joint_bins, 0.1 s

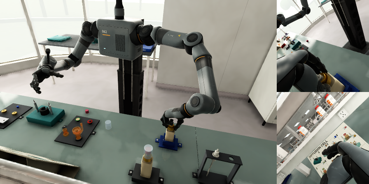R joints 7 33 -8 104 -96 32 -140, 582 -87 305, 19 97 -13, 98 -20 -6, 96, tips 17 -13 122, 29 106 124, 6 107 125, -18 107 121. L joints 47 90 -86 64 -33 81 44, 425 499 122, -1 0 -100, 19 98 0, 24, tips 16 -26 123, 25 -65 125, 6 -67 124, -13 -42 57. Torso joints 763. Camera 1027 576 669, -78 -34 -52, -41 91 3

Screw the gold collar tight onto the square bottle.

128 128 128 128 128 128 128 255 128 128 128 128 128 128 128 128 128 128 128 128 135 120 127 121 109 143 104 24 128 128 128 128 128 128 128 128 128 128 128 128 128
